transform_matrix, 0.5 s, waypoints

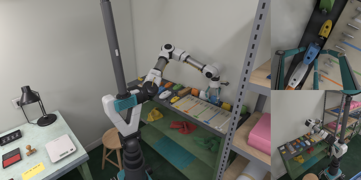R -54 -729 23, 1 -12 -99, -8 99 -12, 49, tips 0 -49 200, 19 11 200, -19 11 199. Base. Camera -764 304 813, 78 -39 -49, -49 -87 -9
matrix: -0.997 -0.083 0.007 -0.054 -0.083 0.989 -0.119 -0.729 0.003 -0.119 -0.993 0.023; gripper: 0.049; thumb: 0.000 -0.049 0.200; index: 0.019 0.011 0.200; middle: -0.019 0.011 0.199
base: 0.000 0.000 0.000

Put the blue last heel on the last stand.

matrix: -0.997 -0.082 0.006 -0.054 -0.083 0.989 -0.120 -0.729 0.004 -0.121 -0.993 0.021; gripper: 0.033; thumb: 0.000 -0.040 0.200; index: 0.011 0.007 0.200; middle: -0.011 0.006 0.199
